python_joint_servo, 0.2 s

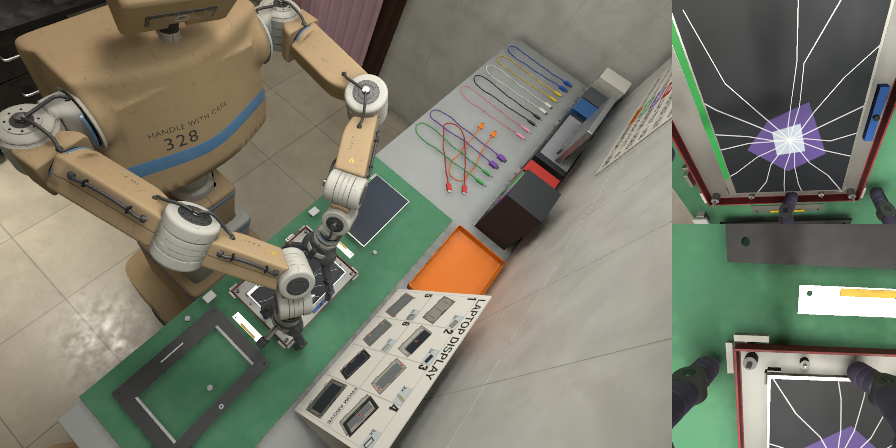R joints 90 -9 -130 40 -62 28 -33, 494 -124 25, 0 0 -100, -100 0 0, 90, tips 0 -54 146, 0 53 147. L joints 94 0 -114 70 -51 16 -15, 436 7 59, 0 -30 -95, 100 0 0, 126, tips 0 86 138, 0 -83 140. Torso joints 551. Base. Camera 602 -359 1012, -18 49 -85, 73 65 21
right.servo_j([1.573, -0.159, -2.261, 0.700, -1.074, 0.495, -0.575])
right.gripper.move(0.090)
right.move_thumb(0.000, -0.054, 0.146)
right.move_index(0.000, 0.053, 0.147)
left.servo_j([1.636, 0.006, -1.993, 1.226, -0.882, 0.276, -0.258])
left.gripper.move(0.126)
left.move_thumb(0.000, 0.086, 0.138)
left.move_index(0.000, -0.083, 0.140)
torso.move(0.551)
base.move(0.000, 0.000, 0.000)

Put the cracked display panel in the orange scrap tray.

right.servo_j([1.568, -0.176, -2.269, 0.681, -1.072, 0.506, -0.571])
left.servo_j([1.636, 0.007, -1.992, 1.227, -0.881, 0.275, -0.259])
left.move_thumb(0.000, 0.082, 0.141)
left.move_index(0.000, -0.080, 0.142)
